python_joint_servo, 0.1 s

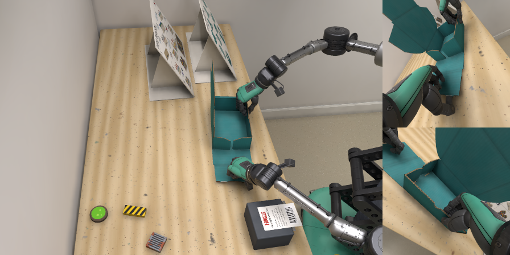R joints 87 37 -78 92 61 -68 34, 601 -84 53, -9 -6 -99, 92 38 -11, 0, tips 14 39 124, 21 53 125, 3 50 125, -12 47 121, -27 49 110. L joints 63 57 -58 95 86 -49 -23, 581 198 8, 7 -9 -99, -65 75 -12, 26, tips 17 -18 107, 16 -75 107, 7 -44 74, -10 -40 66, -21 -39 59. Torso joints 187. Base. Camera 607 917 1001, 14 -67 -73, -97 -23 2
right.servo_j([1.520, 0.639, -1.363, 1.601, 1.067, -1.189, 0.587])
right.gripper.move(0.000)
right.move_thumb(0.014, 0.039, 0.124)
right.move_index(0.021, 0.053, 0.125)
right.move_middle(0.003, 0.050, 0.125)
right.move_ring(-0.012, 0.047, 0.121)
right.move_little(-0.027, 0.049, 0.110)
left.servo_j([1.096, 0.995, -1.012, 1.650, 1.499, -0.850, -0.402])
left.gripper.move(0.026)
left.move_thumb(0.017, -0.018, 0.107)
left.move_index(0.016, -0.075, 0.107)
left.move_middle(0.007, -0.044, 0.074)
left.move_ring(-0.010, -0.040, 0.066)
left.move_little(-0.021, -0.039, 0.059)
torso.move(0.187)
base.move(0.000, 0.000, 0.000)

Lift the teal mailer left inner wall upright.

right.servo_j([1.511, 0.631, -1.369, 1.594, 1.068, -1.181, 0.589])
right.move_thumb(0.017, 0.071, 0.108)
right.move_index(0.020, 0.039, 0.118)
right.move_middle(0.005, 0.040, 0.120)
right.move_ring(-0.011, 0.043, 0.119)
right.move_little(-0.027, 0.050, 0.109)
left.servo_j([1.124, 0.978, -1.010, 1.665, 1.478, -0.874, -0.351])
left.gripper.move(0.011)
left.move_thumb(0.022, -0.025, 0.104)
left.move_index(0.016, -0.074, 0.108)
left.move_middle(0.007, -0.043, 0.075)
left.move_ring(-0.010, -0.040, 0.067)
base.move(0.000, 0.000, 0.001)
